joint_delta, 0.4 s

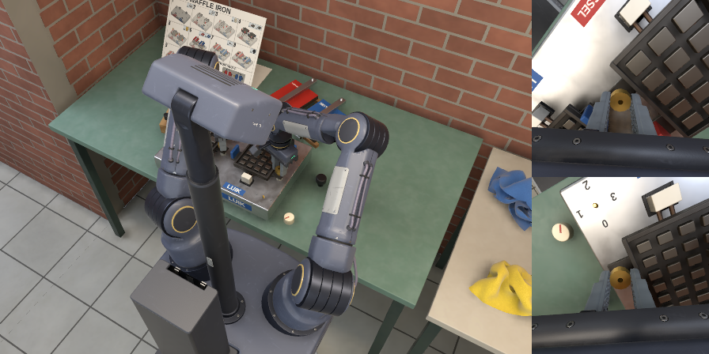R joints -22 64 27 82 -47 62 -90, 437 115 940, 0 0 -100, 33 94 0, 25. L joints -18 38 -46 106 10 39 104, 436 326 941, 0 1 -100, 76 65 1, 25. Torso joints 581. Base. Camera -381 -335 2096, 52 32 -79, 51 -86 -1

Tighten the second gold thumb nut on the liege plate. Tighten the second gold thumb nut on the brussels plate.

R455485427497570471825475 L565467593502401492220475 B500500500
